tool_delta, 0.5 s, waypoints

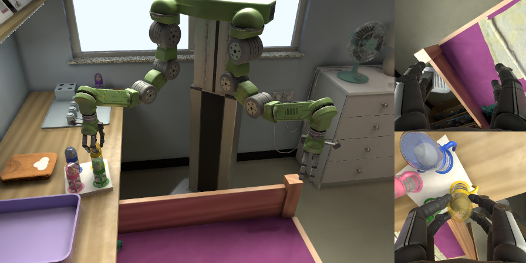R -432 847 1164, 0 100 0, 15 0 99, 28, tips 20 -22 145, 18 23 145, -18 22 145, -18 -22 145. L 457 783 982, 0 100 0, -35 0 -94, 126, tips 18 74 147, 18 -74 147, -18 -74 147, -18 74 147. Base. Camera 977, 2 54 84, 100 -3 0

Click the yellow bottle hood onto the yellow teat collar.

R500500505500500500486t499508498i500488496m500488496r500512496 L500500500 B500500500
